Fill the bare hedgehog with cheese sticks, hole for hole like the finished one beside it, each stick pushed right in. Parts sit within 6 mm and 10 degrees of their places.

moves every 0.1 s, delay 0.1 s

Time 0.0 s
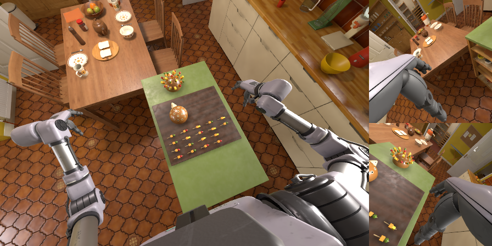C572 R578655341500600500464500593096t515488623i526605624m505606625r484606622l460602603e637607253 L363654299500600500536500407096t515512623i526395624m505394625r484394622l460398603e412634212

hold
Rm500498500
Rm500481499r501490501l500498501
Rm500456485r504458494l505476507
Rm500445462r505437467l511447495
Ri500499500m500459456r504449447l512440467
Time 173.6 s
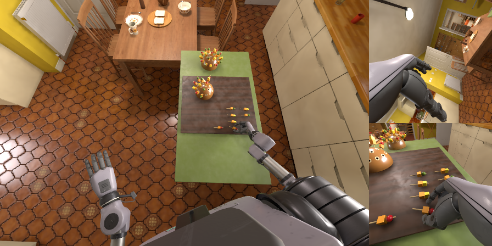C572 R585700309445582516549517585015t515525624i522567626m505543574r489540566l473538559e622620210 L407644250437560549499562422096t515512623i526395624m505394625r484394622l460398603e443623128

R505486499
R503494499
hold
hold
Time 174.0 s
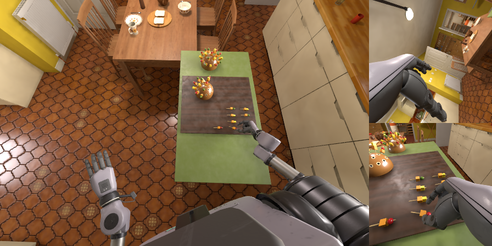C572 R587696308445582515549517585015t515525624i522567626m505544574r489540566l473538559e626615212 L407644250437561549499562422096t515512623i526395624m505394625r484394622l460398603e443623128

R500500500
R500500499500502500500
R500500498500506500500
R499500497500510500500
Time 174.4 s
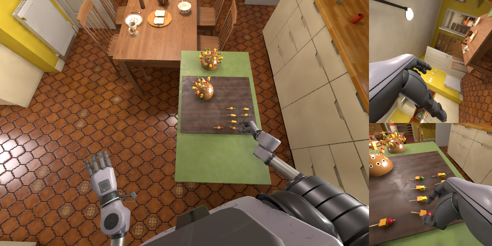C572 R587696308445582517551517584015t515525624i522567626m505544574r489540566l473538559e626616210 L408644250437560549499562422096t515512623i526395624m505394625r484394622l460398603e443623128

R499500496500511500500
R499501497500508500500
hold
R500500500500501500500
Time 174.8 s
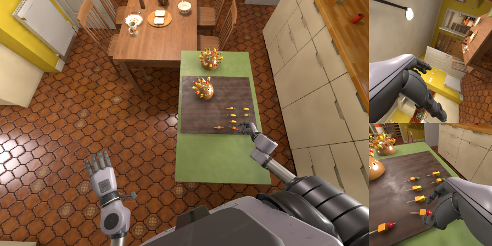C572 R587696307448582524562517577015t515525624i522567626m505544574r489540566l473538559e622618207 L407644250437560549499562422096t515512623i526395624m505394625r484394622l460398603e443623128

hold
hold
R499507501
R496514503500501500500
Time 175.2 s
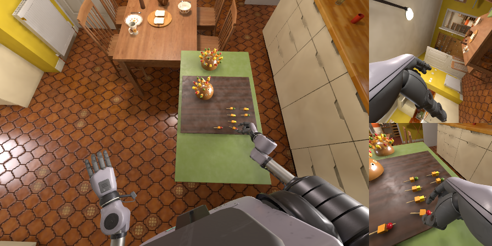C572 R587697307448582524562517576015t515525624i522567626m505544574r489540566l473538559e621620207 L408644250437561549499562422096t515512623i526395624m505394625r484394622l460398603e443623128

R494515503
R494512502t500501500i500498500
R498507501t500504500i500495500
R499503501
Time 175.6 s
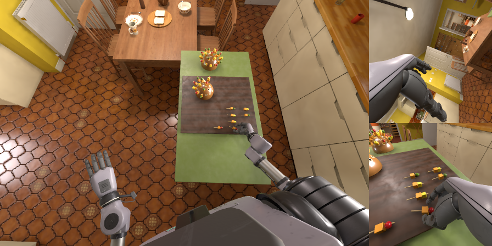C572 R585703308448582524563517576013t515526624i522565626m505544574r489540566l473538559e615626206 L407644250437560549499562422096t515512623i526395624m505394625r484394622l460398603e443623128

R500502500t500504500i500495500
R500502500t500504500i500495500
Ri500495500
R500501500t500503500i500495500
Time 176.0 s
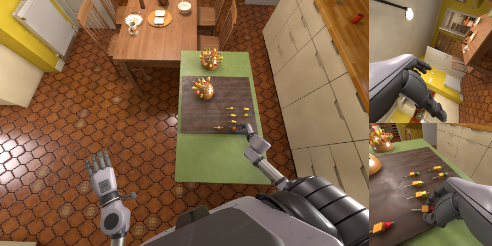C572 R585703308448582524563517576006t515531624i521559626m505544574r489540566l473538559e614626206 L407644250437560549499562422096t515512623i526395624m505394625r484394622l460398603e443623128

Rt500504499i500495498
R500499499t501514496i499486494m500500497r500500498l500500498
R500495499t502524491i498478489r500500497
R500491501t502519493i498483492m500500497l500500497
R497487508499497498500t502510497i499491496m500500497r500500497
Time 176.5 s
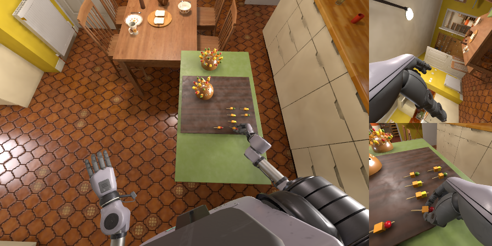C572 R585702308448582524563517576002t513533624i521556625m505544572r489540563l473538558e616625206 L407644250437561549499562422096t515512623i526395624m505394625r484394622l460398603e443623128

R494483516498494496500t504508497m500500497r500500497l500500498
R491482524498492494500m500500497l500500498
R489481530499489493500m500500497r500500497l500500498
R487482536499488492500
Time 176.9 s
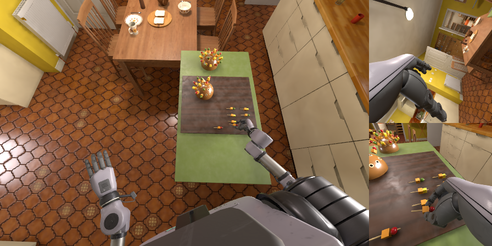C572 R582695316452586518556515581003t514533623i521557625m505544568r489540560l473538555e618626215 L408644250437560549499562422096t515512623i526395624m505394625r484394622l460398603e443623128

R487482541500487491500t503510498m500500497r500501497l500501498
R485483544501486491500
R485484547502486491500m500500497l500501498
R484486549503486491500m500501498r500501499
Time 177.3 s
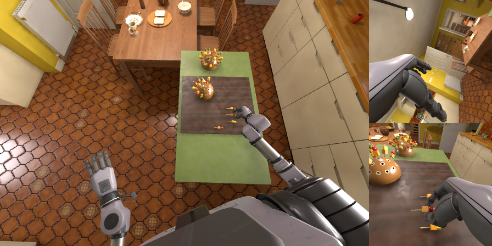C572 R577688334461591509540508591003t515532624i521557625m505544565r488541557l473538553e610634231 L408644250437560549499562422096t515512623i526395624m505394625r484394622l460398603e443623128

R483488550503485491500t502513496i499488496l500501499
R483491549503485491500t503516495i499485494m500501499r500502499l500501499
R482492551503485490500t503518494i499483493l500501499
R483494550503485489500t503521492i498480491
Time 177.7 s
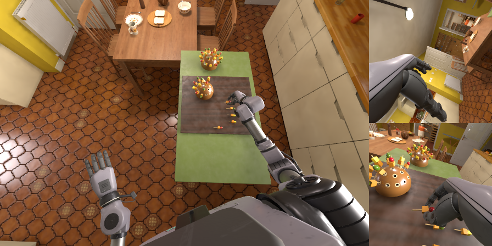C572 R570683355471596505520500598003t515533624i521557625m505545563r488542556l472539551e594640251 L407643250437560549499562422096t515512623i526395624m505394625r484394622l460398603e443623128

R482496552504484489500t504523491i498478489
R482498550503484490500t504524490i498477488
R482500549503484490500
R483502545503485490500t506523491
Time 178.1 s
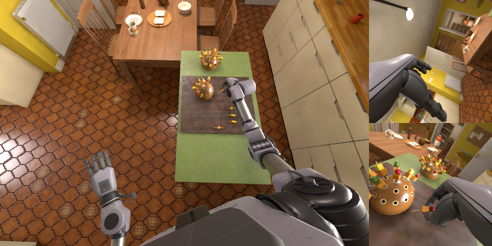C572 R562682378485599504495495600001t513534623i521556625m505545563r488543556l472540551e576637273 L408644250437560549499562422096t515512623i526395624m505394625r484394622l460398603e443623128

R484505541502487490500
R485507533502489492500
R487507524501491494500
R493505512501495496500
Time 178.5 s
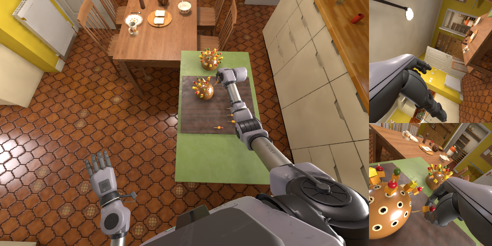C572 R555684394496600504475495597001t513534623i521556625m505545563r488543556l472540551e563625290 L407643250437560549499562422096t515512623i526395624m505394625r484394622l460398603e443623128

R498502504501498498500
Rt507519492i499480490
Rt506512496i499487494l500501500
R500500500501501500500t506508497i499490496
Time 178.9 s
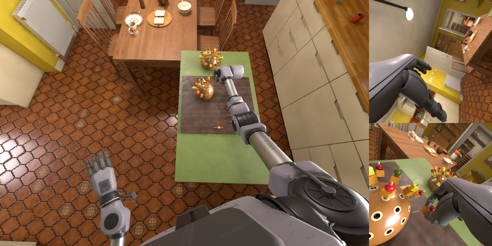C572 R554685396499600505471495596002t514534623i521556625m505545563r488543556l472540551e562624292 L407644250437560549499562422096t515512623i526395624m505394625r484394622l460398603e443623128

R499500500502504502500
R498501500504507504500t503510497i499490496
R497502499503505503500t501511497
R497503498
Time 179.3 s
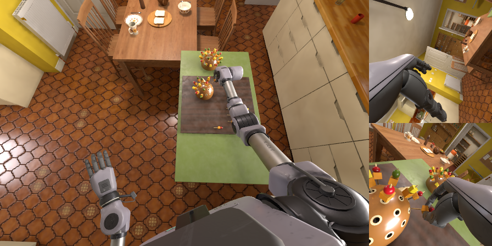C572 R554685396496600509478491597004t517532623i521557625m505545563r488543556l472541551e562627289 L407644250437561549499562422096t515512623i526395624m505394625r484394622l460398603e443623128

R497504498
R496504497
hold
Rt502510497
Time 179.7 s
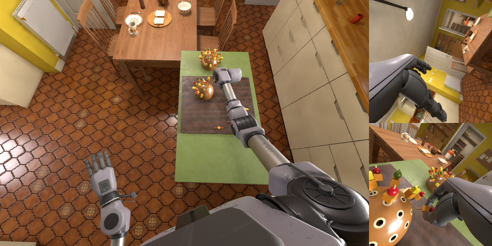C572 R552686395496599509478490597004t516532624i521557625m505545563r488543556l472541551e561628288 L408644250437560549499562422096t515512623i526395624m505394625r484394622l460398603e443623127

Rt502513496i499487495
Rt502516495i499485494
Rt501510497i499490496
R502498501
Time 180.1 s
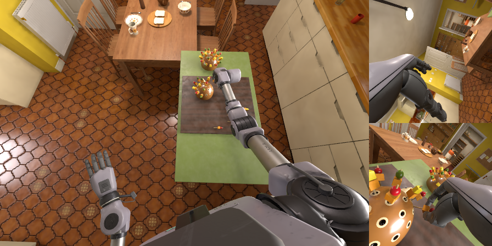C572 R552686395496599509478490597003t516533623i521557625m505545563r488543556l472541551e561628288 L407644250437560549499562422096t515512623i526395624m505394625r484394622l460398603e443623128

R505496503t502512496i499487495
R508493506t502510497i499490496
R510491508
R510490508
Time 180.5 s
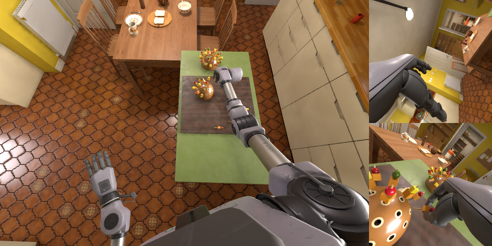C572 R554684397496599509478490597003t515533623i521557625m505545563r488543556l472541551e562626290 L407644250437560549499562422096t515512623i526395624m505394625r484394622l460398603e443622128

R509491506
R506495504t503512496i499487495
Rt503515495i499485494
R500500500t503517494i499482492
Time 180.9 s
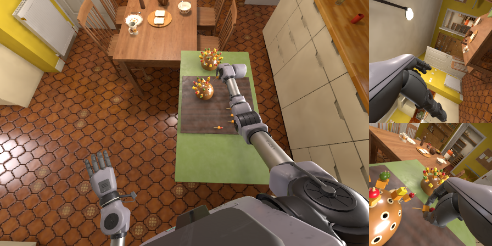C572 R558681399496600509478490597003t515533623i521557625m505545563r488543556l472541551e564624292 L408644250437560549499562422096t515512623i526395624m505394625r484394622l460398603e443623128

Rt503520493i498480491
R500500498500501500500t504524491i498477489
R503502491500503502500
R506504482500506503500t506524490i498477488
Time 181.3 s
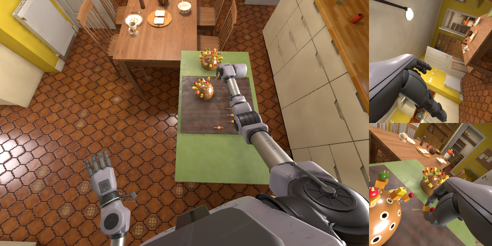C572 R558681399495599509480490597002t513534623i521556625m505545563r488543556l472541551e565626290 L407644250437560549499562422096t515512623i526395624m505394625r484394622l460398603e443623128

R510505472500508505500
R511506466500510507500
R514508459499511508500
R515508455499512509500
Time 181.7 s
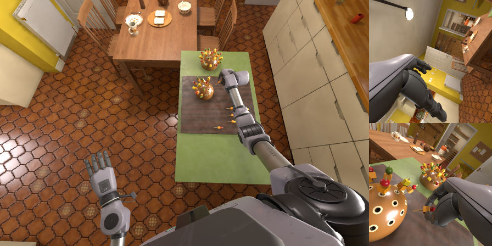C572 R562684386488599510494489599001t513535623i521556625m505545563r488543556l472541551e575637273 L408644250437561549499562422096t515512623i526395624m505394625r484394622l460398603e443623127

R516508451498514510500
R516509450497514511500
R517509449497515512500t508523491i498476488
R516509449497515512500
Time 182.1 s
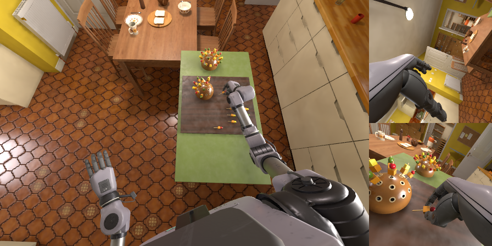C572 R568687365476596511516493598001t513535623i521556625m505545563r488543556l472541551e590642251 L407644250437561549499562422096t515512623i526395624m505394625r484394622l460398603e443623128

R516508449497515511500
R516508449497515511500
R516509449497515511500
R516509450497514511500
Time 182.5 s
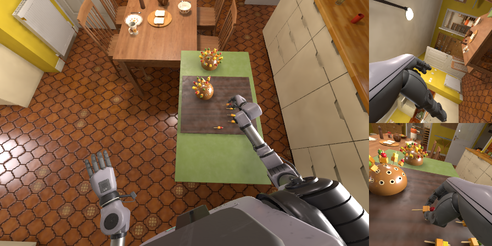C572 R575690342463592515538501592001t514534623i521557625m505545563r488543556l472541551e605637230 L408644250437561549499562422096t515512623i526395624m505394625r484394622l460398603e443622128

R516508450497514510500
R516507452498513510500
R513507458498511509500
R512507462498510508500
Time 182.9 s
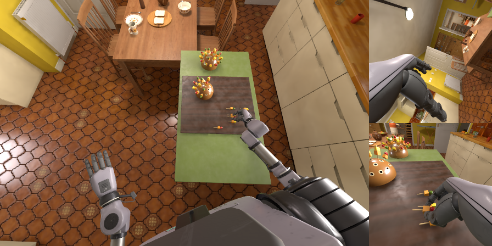C572 R581693321453586520555511583001t514534623i521557625m505545563r488543556l472541551e616627214 L407644250437561549499562422096t515512623i526395624m505394625r484394622l460398603e443622128

R510505469499509507500
R508505476500506505500
R504511487500503503500
R501517497
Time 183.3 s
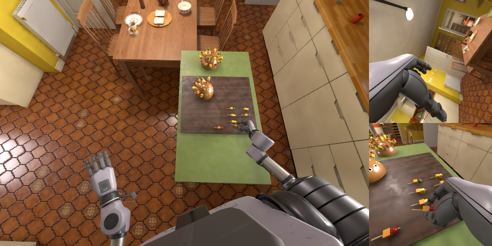C572 R585696309449582525563516576002t515534623i521557625m505545563r488543556l472541551e619622207 L408644250437561549499562422096t515512623i526395624m505394625r484394622l460398603e443622128

R500518501
R500514501
R500508500
R500502500
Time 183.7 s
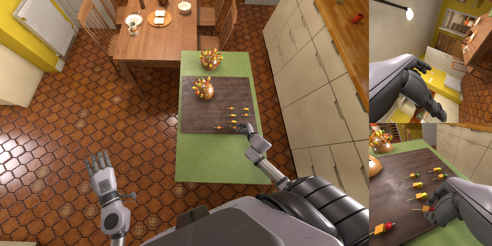C572 R585703309448582525563517576002t515534623i521557625m505545563r488543556l472541551e614626206 L408644250437561549499562422096t515512623i526395624m505394625r484394622l460398603e443623128

hold
hold
hold
hold
hold
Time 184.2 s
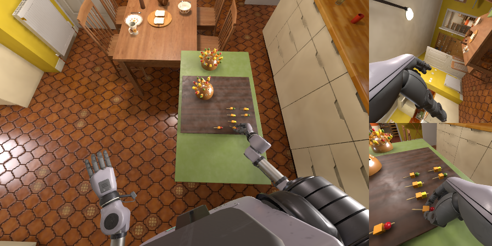C572 R585703309448582525563517576002t515534623i521557625m505545563r488543556l472541551e614626206 L407644250437560549499562422096t515512623i526395624m505394625r484394622l460398603e443623128

hold
hold
hold
R500501500
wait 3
Rt504513496i499487495
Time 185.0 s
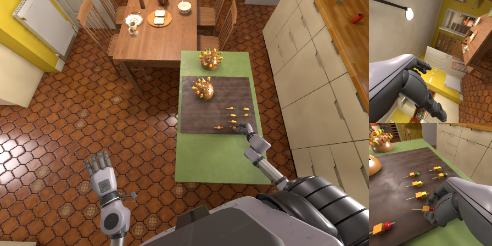C572 R585703309448582525563517576002t515534623i521556625m505545563r488543556l472541551e614627206 L407644250437560549499562422096t515512623i526395624m505394625r484394622l460398603e443623128

Rt500501500i500499500
Rt500499500i500501500
hold
Rt500500499i500500499
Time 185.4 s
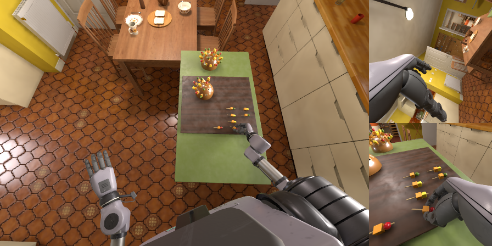C572 R585703309448582525563517576005t514532624i521558625m505545563r488543556l472541551e614626206 L407644250437560549499562422096t515512623i526395624m505394625r484394622l460398603e443623128

Ri500501500
Rt501496500i501505500m500500501
Rt501493500i501509500m500499505r500498504l500498504
Rt501493501m500498507r500497506l500499504
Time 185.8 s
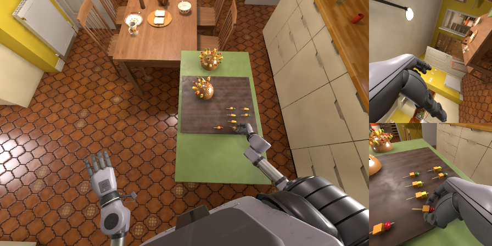C572 R585703309448582525563517576009t515530623i522562625m505545563r488543556l472541551e614627206 L407644250437560549499562422096t515512623i526395624m505394625r484394622l460398603e443623128

Rt500497501i500504501m500498508r500498507l500499504
R501497500m500500506r500499506l500499504
R503492499m500501504r500500504l500499504
R505487498l500499503
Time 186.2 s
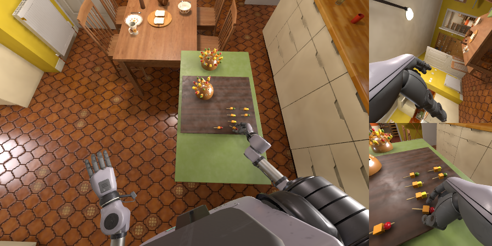C572 R585702309448582525563517576015t515525624i522568626m505543572r489540564l473539557e616625206 L407644250437560549499562422096t515512623i526395624m505394625r484394622l460398603e443623128

R506483497r500500501l500499502
R505486498m500500501r500500501
R502494499
R500499500
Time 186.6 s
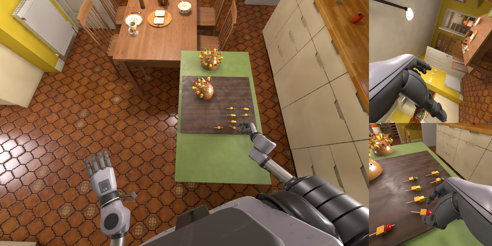C572 R587696308448582525563517576016t515525625i522567626m505544574r489540566l473538559e622619207 L408644250437561549499562422096t515512623i526395624m505394625r484394622l460398603e443623128

hold
hold
R498507500500506500500
R496514499500510500500
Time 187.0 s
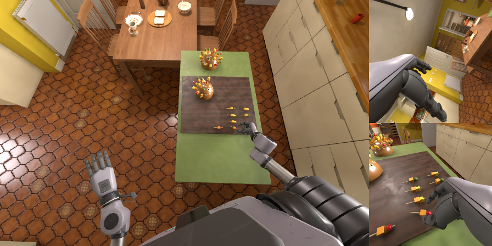C572 R587696308449582525564517575015t515525625i522567626m505544574r489540566l473538559e620621206 L408644250437561549499562422096t515512623i526395624m505394625r484394622l460398603e443623128

R493515500500507500500
R495512502t500502500i500496500
R498507503t500506500i499493499
R498503501i499493499
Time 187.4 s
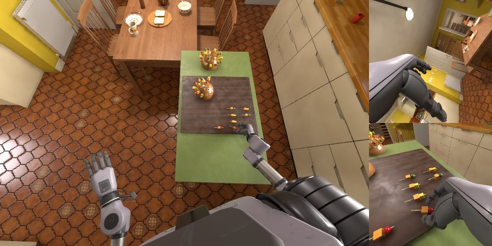C572 R585702308451582529570517569014t515526625i522565626m505544574r489540566l473538559e612628205 L408644250437560549499562422096t515512623i526395624m505394625r484394622l460398603e443623128

R500502499t500505500i499493500
R500502500t500504500
R500502500t500505500
Rt501506498i500494497
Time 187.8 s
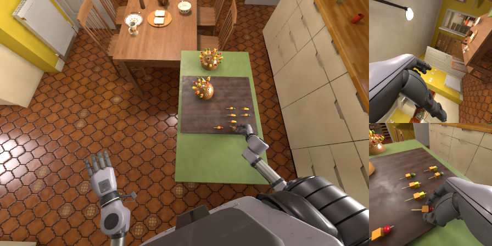C572 R585703308451582529570517569005t515531625i521559626m505544574r489540566l473538559e611628204 L408644250437560549499562422096t515512623i526395624m505394625r484394622l460398603e443623128

Rt502516494i499484493m500500497r500500497l500500498
R500499500t503524490i498476488
R500495500t503526489i498475487m500500497r500500497l500500497
R500491501t503517494i498482492m500500497r500500497
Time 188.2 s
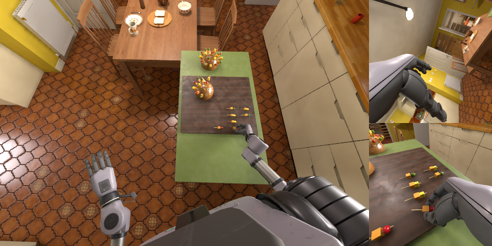C572 R585703308451582529570517569001t513534623i521557625m505544572r489540563l473538558e612628204 L407644250437560549499562422096t515512623i526395624m505394625r484394622l460398603e443623128

R497487507499497498500t504508498i499489496m500500497l500500498
R494484514497493495500t505508498m500500497r500500497l500500498
R491483523497489493500m500500497r500500497l500500498
R488483529498487492500t504510497m500500497l500501498
